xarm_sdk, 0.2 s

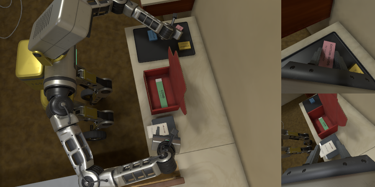R 468 -326 207, 14 65 -75, 98 -21 0, 54. L 629 294 26, 44 51 -74, 75 -66 -1, 41. Base. Camera 354 -475 1204, 2 31 -95, 100 -9 -1
right.set_servo_cartesian([468.2, -325.9, 207.1, -179.7, -41.7, 77.8])
right.set_gripper_position(418)
left.set_servo_cartesian([629.2, 293.7, 26.2, -179.6, -42.3, 48.1])
left.set_gripper_position(316)
base.move(0.0, 0.0, 0.0)

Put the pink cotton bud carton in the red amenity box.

right.set_servo_cartesian([468.0, -325.7, 207.4, -179.8, -41.7, 77.8])
left.set_servo_cartesian([612.1, 281.6, 48.7, -179.9, -42.0, 40.9])
left.set_gripper_position(301)
base.move(-0.1, 0.0, 0.0)
